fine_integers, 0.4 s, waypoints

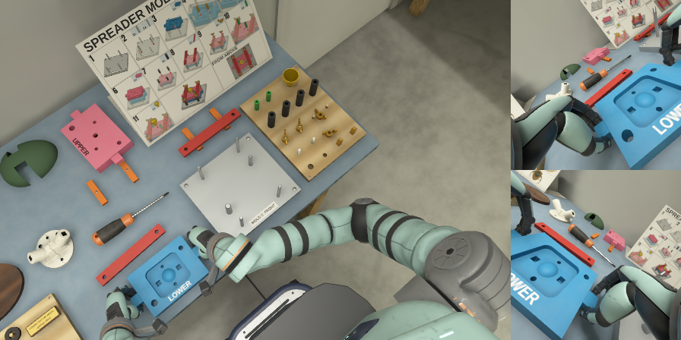R 397 37 6, 0 21 -98, 100 1 0, 10, tips 13 22 104, 14 53 105, 6 37 60. L 396 213 7, 0 -21 -98, -100 -1 0, 19, tips 13 -23 105, 18 -54 105, 3 -55 106. Base. Camera 194 33 959, 27 -22 -94, -64 -77 0
39708,3665,607,-21049,-21205,-2211,1009,1329,2218,10435,1417,5306,10515,570,3668,5962,39610,21344,725,21176,-21034,2241,1929,1277,-2260,10470,1802,-5433,10510,341,-5465,10557,0,0,0

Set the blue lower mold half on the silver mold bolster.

39705,3723,1057,-21038,-21204,-2221,0,1475,4135,9831,1659,3380,9773,570,3666,5578,39664,21354,1150,21172,-21035,2250,355,1475,-4280,9759,1689,-4014,10107,332,-4547,10253,3,-3,2
